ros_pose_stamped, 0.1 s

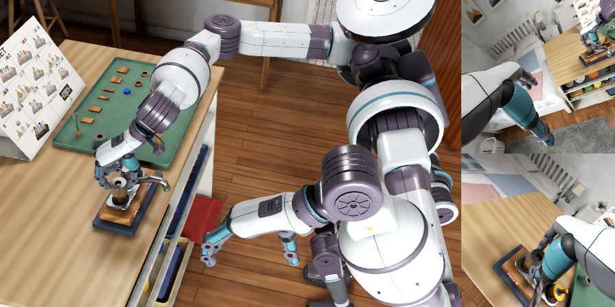R 798 307 971, 0 0 -100, 98 19 0, 23, tips 21 28 153, 22 87 155, 9 55 78. L 451 679 1228, 1 0 -100, -100 0 -1, 119, tips 21 14 152, 30 -130 154, 6 -130 154. Camera 505 1171 1927, 0 -73 -68, -100 -6 6
right_pose: {position: {x: 0.7981, y: 0.3073, z: 0.9715}, orientation: {x: -0.637, y: -0.771, z: 0.000, w: 0.001}}
right_gripper: {position: 0.0228}
right_thumb: {thumb_x: 0.0213, thumb_y: 0.0280, thumb_z: 0.1529}
right_index: {index_x: 0.0222, index_y: 0.0869, index_z: 0.1548}
right_middle: {middle_x: 0.0090, middle_y: 0.0555, middle_z: 0.0784}
left_pose: {position: {x: 0.4511, y: 0.6791, z: 1.2284}, orientation: {x: -0.707, y: 0.707, z: -0.003, w: 0.001}}
left_gripper: {position: 0.1190}
left_thumb: {thumb_x: 0.0214, thumb_y: 0.0135, thumb_z: 0.1519}
left_index: {index_x: 0.0299, index_y: -0.1296, index_z: 0.1536}
left_middle: {middle_x: 0.0058, middle_y: -0.1301, middle_z: 0.1545}

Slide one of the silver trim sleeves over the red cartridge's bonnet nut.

right_pose: {position: {x: 0.7980, y: 0.3074, z: 0.9699}, orientation: {x: -0.637, y: -0.771, z: 0.000, w: 0.001}}
right_gripper: {position: 0.0078}
right_thumb: {thumb_x: 0.0218, thumb_y: 0.0395, thumb_z: 0.1509}
right_index: {index_x: 0.0235, index_y: 0.0754, index_z: 0.1526}
right_middle: {middle_x: 0.0090, middle_y: 0.0547, middle_z: 0.0790}
left_pose: {position: {x: 0.4510, y: 0.6791, z: 1.2285}, orientation: {x: -0.706, y: 0.708, z: -0.003, w: 0.001}}
